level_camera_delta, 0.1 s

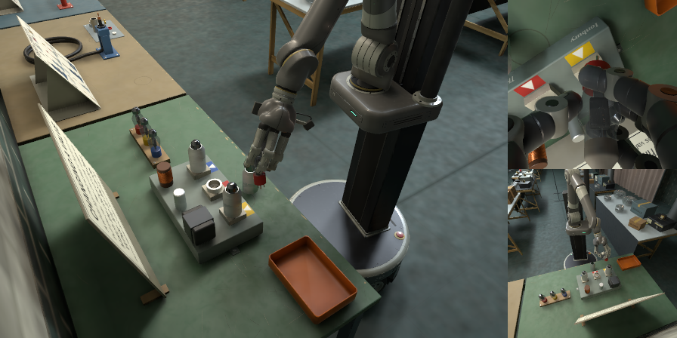R 24 689 783, -32 86 -39, 8 -39 -92, 30, tips 0 -22 174, 30 -3 172, 0 32 178, -30 5 177. Base. Camera 880, 1 67 74, 100 -1 0

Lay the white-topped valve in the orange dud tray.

R522501474490515489485t500523490i500499500m500475492r500492497 B500500500
